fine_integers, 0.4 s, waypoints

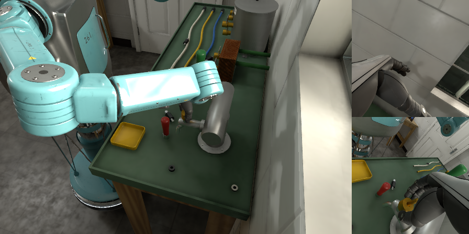R 457 -264 196, 0 -1 -100, -16 99 -1, 30, tips 16 25 123, 25 70 125, 6 69 125. L 486 -3 551, 36 -86 -35, -92 -38 -1, 96, tips 15 12 123, 21 -106 124, 4 -106 125. Base. Camera 453 -746 704, -4 68 -74, 100 4 -2
45741,-26425,19634,2533,-31293,170,2975,1645,2450,12340,2489,6984,12502,647,6866,12476,48611,-345,55086,17958,-12144,12561,9600,1515,1194,12311,2122,-10563,12425,407,-10617,12530,0,0,0

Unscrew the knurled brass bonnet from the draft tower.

45745,-26306,19673,-9176,-30074,39,3194,1551,2383,12434,2485,6912,12495,645,7036,12543,48546,-334,55177,17966,-12141,12565,9600,1513,1192,12311,2123,-10560,12426,408,-10614,12531,-72,-33,1
